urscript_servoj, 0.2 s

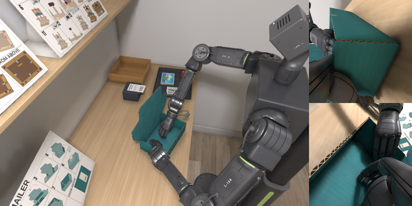R joints 86 17 -143 88 72 2 12, 451 -29 815, 2 0 -100, 22 97 1, 50, tips 12 8 104, 18 71 105, 3 72 105, -10 71 102, -23 73 92. L joints 19 38 -46 94 66 -35 -87, 494 116 824, 62 -7 -78, 11 99 0, 29, tips 14 -18 105, 18 -68 105, 4 -52 101, -11 -49 98, -23 -72 92. Torso joints 811. Base. Camera 252 688 1763, 27 -68 -69, -93 -38 1
servoj([1.5030, 0.2926, -2.4995, 1.5344, 1.2638, 0.0337, 0.2024]) # right
rq_move(96) # right
set_thumb([0.012, 0.008, 0.104]) # right
set_index([0.018, 0.071, 0.105]) # right
set_middle([0.003, 0.072, 0.105]) # right
set_ring([-0.010, 0.071, 0.102]) # right
set_little([-0.023, 0.073, 0.092]) # right
servoj([0.3259, 0.6634, -0.8054, 1.6342, 1.1581, -0.6065, -1.5237]) # left
rq_move(164) # left
set_thumb([0.014, -0.018, 0.105]) # left
set_index([0.018, -0.068, 0.105]) # left
set_middle([0.004, -0.052, 0.101]) # left
set_ring([-0.011, -0.049, 0.098]) # left
set_little([-0.023, -0.072, 0.092]) # left
set_torso([0.811])
set_base([0.000, 0.000, 0.0000])

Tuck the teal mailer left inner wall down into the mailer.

servoj([1.4769, 0.2874, -2.5099, 1.5058, 1.2603, 0.0509, 0.2007]) # right
rq_move(74) # right
set_thumb([0.018, 0.000, 0.104]) # right
set_index([0.017, 0.069, 0.106]) # right
set_middle([0.003, 0.071, 0.105]) # right
set_little([-0.023, 0.073, 0.091]) # right
servoj([0.3202, 0.6693, -0.8020, 1.6349, 1.1816, -0.5826, -1.5572]) # left
rq_move(170) # left
set_thumb([0.014, -0.019, 0.105]) # left
set_middle([0.004, -0.048, 0.099]) # left
set_ring([-0.010, -0.046, 0.097]) # left
set_torso([0.810])
set_base([0.000, 0.000, 0.0001])
